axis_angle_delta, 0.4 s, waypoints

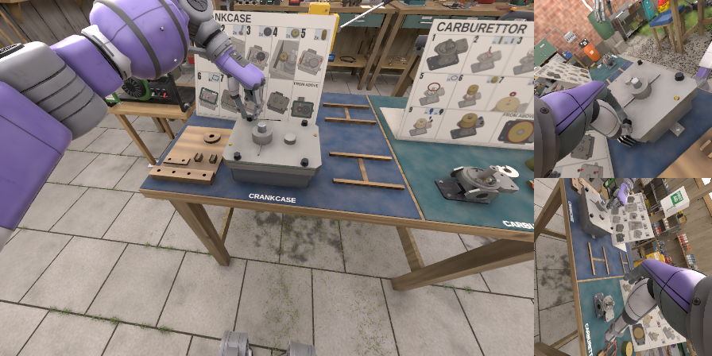R 348 -386 242, 27 -32 -91, 76 65 0, 96, tips 15 -12 123, 21 106 124, 4 106 125, -13 107 122. L 599 110 106, -1 -5 -100, 21 98 -6, 4, tips 17 -33 125, 17 -60 126, 7 -45 62, -10 -42 56. Base. Camera 184 10 362, 63 8 -77, 13 -99 0

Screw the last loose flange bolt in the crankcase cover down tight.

right position: 0.0 0.0 0.0; thumb: 0.0 0.0 0.0
left position: 0.0 0.1 0.0; rotation: 0.00 0.00 1.00 40.1; gripper: 1.1; thumb: 0.0 0.4 0.0; index: -0.1 -0.4 0.0; middle: 0.0 0.1 0.1; ring: 0.0 0.0 0.1
base: 0.0 0.0 0.0
